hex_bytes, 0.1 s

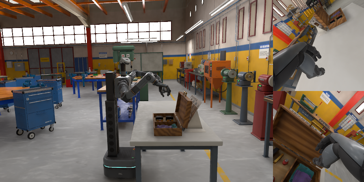R 254 312 1802, 22 98 -1, 97 -22 -6, 24, tips 17 26 124, 25 67 125, 6 67 125, -13 40 66. L 335 434 2697, 7 99 -16, -41 17 89, 34, tips 17 -22 124, 26 -72 124, 6 -72 124, -13 -40 67. Base. Camera 1429, 0 15 99, 100 3 0

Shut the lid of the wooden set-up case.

8558CA790800800800BF2800800800800800800800800800800800800800800800800800800A4D800800800800800800800800800800800800800800800
